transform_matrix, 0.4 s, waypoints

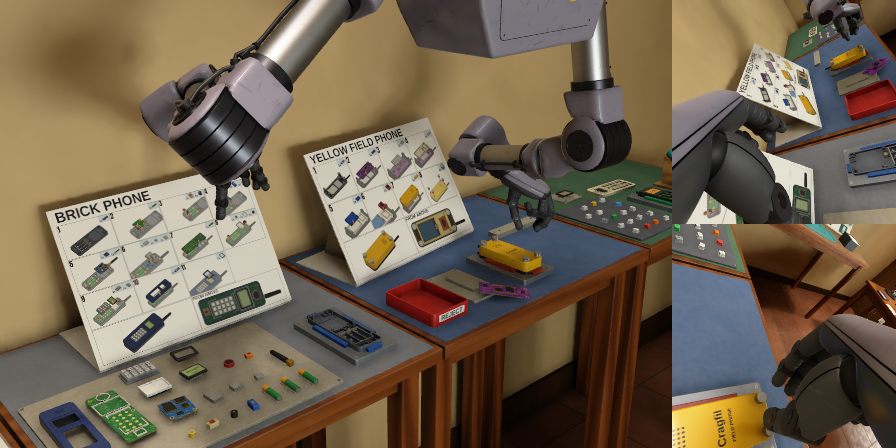R 202 -354 114, 0 0 -100, -68 -73 0, 21, tips 15 29 125, 22 65 126, 5 64 125, -11 40 67, -27 38 60. L 323 279 297, 0 -15 -99, -35 92 -14, 96, tips 15 12 123, 26 -105 124, 5 -106 125, -16 -106 122, -40 -102 103. Base. Camera -834 987 767, 73 -58 -36, -63 -78 -3
right matrix: 0.733 -0.680 0.000 0.202 -0.680 -0.733 0.002 -0.354 -0.001 -0.001 -1.000 0.114; gripper: 0.021; thumb: 0.015 0.029 0.125; index: 0.022 0.065 0.126; middle: 0.005 0.064 0.125; ring: -0.011 0.040 0.067; little: -0.027 0.038 0.060
left matrix: -0.935 -0.354 0.000 0.323 -0.350 0.925 -0.148 0.279 0.053 -0.139 -0.989 0.297; gripper: 0.096; thumb: 0.015 0.012 0.123; index: 0.026 -0.105 0.124; middle: 0.005 -0.106 0.125; ring: -0.016 -0.106 0.122; little: -0.040 -0.102 0.103
base: 0.000 0.000 0.000

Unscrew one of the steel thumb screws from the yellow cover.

right matrix: 0.506 -0.862 0.000 0.197 -0.862 -0.506 0.001 -0.348 0.000 -0.001 -1.000 0.089; middle: 0.005 0.065 0.125
left matrix: -0.984 -0.180 -0.003 0.320 -0.177 0.969 -0.173 0.280 0.034 -0.170 -0.985 0.294
